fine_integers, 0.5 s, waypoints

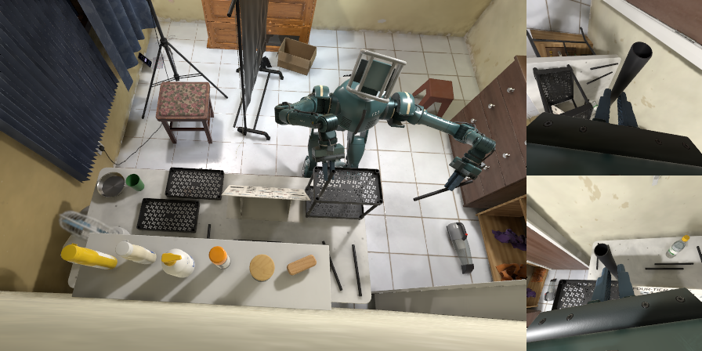R 562 -212 533, 69 18 -70, 25 -97 0, 13. L 505 337 407, 65 -36 -67, 75 16 65, 13. Base. Camera 1024 -446 1582, -39 -2 -92, -8 100 2
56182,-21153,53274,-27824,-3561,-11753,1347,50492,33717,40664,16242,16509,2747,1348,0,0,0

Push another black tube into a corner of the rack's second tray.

56208,-21081,53280,-27823,-3566,-11757,42,50548,33804,40617,16174,16531,2728,0,287,-1869,416
